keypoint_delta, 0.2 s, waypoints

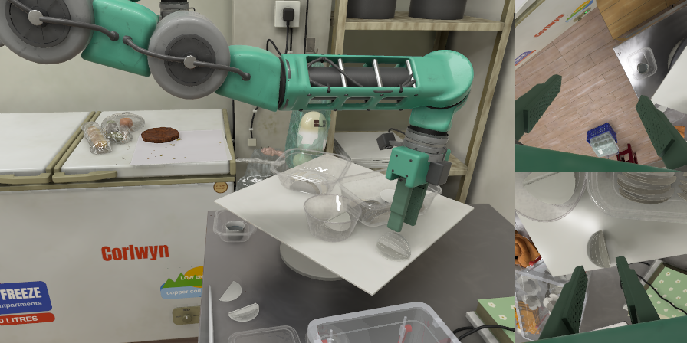R 250 385 600, -12 99 -11, 74 16 65, 39. L -181 226 980, 0 100 0, 76 0 -65, 104. Base. Camera 1424, 1 43 90, 100 -1 0

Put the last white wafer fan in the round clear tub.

R497512497 B500500500
